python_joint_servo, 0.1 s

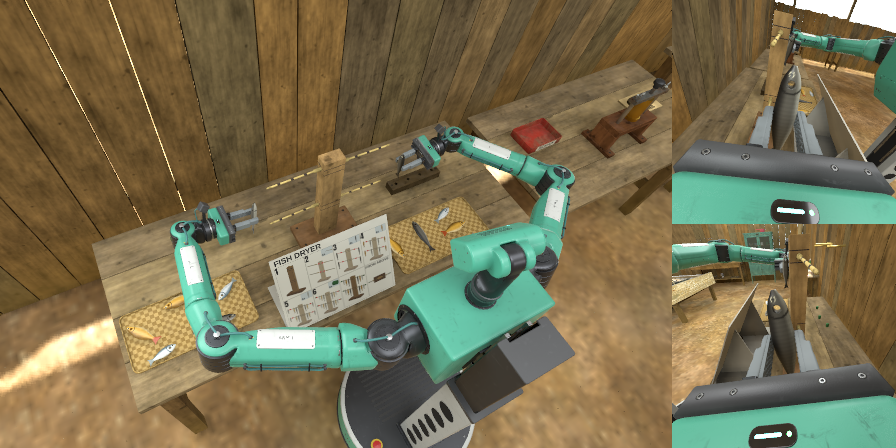R joints 77 57 -79 96 -17 53 -90, 604 -159 317, 0 99 -14, 99 2 12, 28. L joints 94 67 -102 74 -3 83 -96, 614 387 318, 1 -99 -13, -100 -1 2, 28. Torso joints 590. Base. Camera -148 596 1481, 45 -31 -84, -47 -88 8
right.servo_j([1.349, 1.003, -1.378, 1.675, -0.301, 0.925, -1.575])
right.gripper.move(0.028)
left.servo_j([1.636, 1.174, -1.784, 1.287, -0.044, 1.443, -1.684])
left.gripper.move(0.028)
torso.move(0.590)
base.move(0.000, 0.000, 0.000)

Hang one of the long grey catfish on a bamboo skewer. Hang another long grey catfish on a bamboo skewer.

right.servo_j([1.318, 0.971, -1.336, 1.620, -0.195, 0.941, -1.539])
right.gripper.move(0.026)
left.servo_j([1.603, 1.152, -1.744, 1.306, 0.050, 1.414, -1.698])
left.gripper.move(0.026)
